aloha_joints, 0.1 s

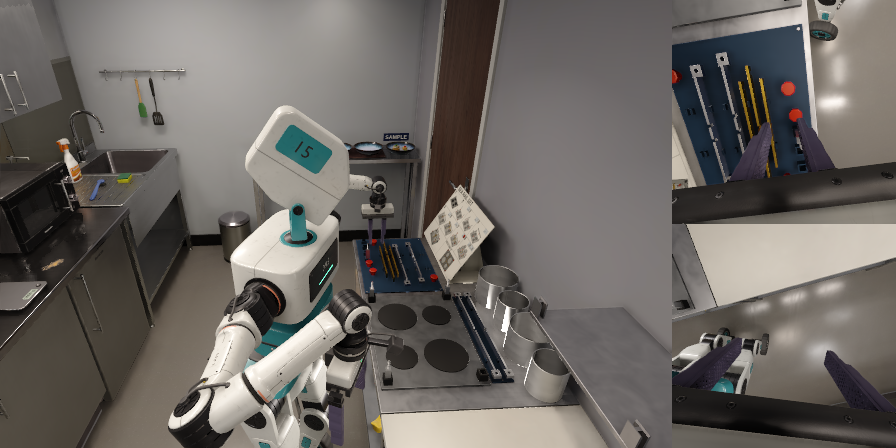R joints 113 74 -81 120 -67 113 -128, 329 -330 310, 0 0 -100, 0 -100 0, 128. L joints 76 132 -86 108 -83 80 -90, 130 623 144, 0 0 -100, -92 -40 -1, 40. Torso joints 401. Base. Camera 506 -867 1046, -31 82 -47, 94 35 -1
[1.327, 2.298, -1.504, 1.890, -1.453, 1.404, -1.572, 0.31, 1.978, 1.289, -1.418, 2.101, -1.173, 1.969, -2.239, 1.00, 0.401, 0.000, 0.000, 0.000]

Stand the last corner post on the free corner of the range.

[1.329, 2.328, -1.545, 1.774, -1.444, 1.386, -1.723, 0.31, 1.978, 1.288, -1.418, 2.100, -1.173, 1.969, -2.239, 1.00, 0.401, 0.000, 0.000, 0.000]
